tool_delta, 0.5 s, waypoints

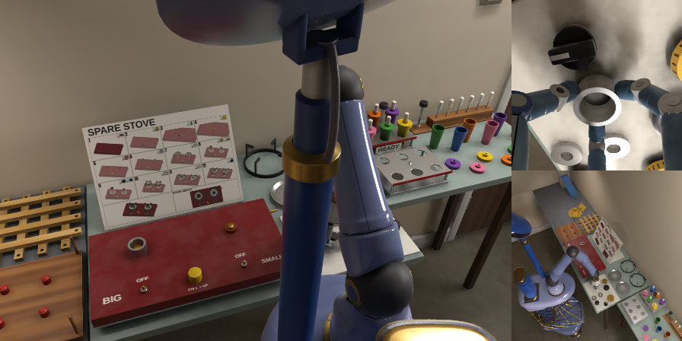R 203 914 841, 0 100 0, 47 1 88, 41, tips 0 -28 147, 24 14 147, -26 15 146. Base. Camera 948, -1 63 78, 100 1 0

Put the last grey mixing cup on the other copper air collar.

R503498486500500500484t500512495i486492494m513492494
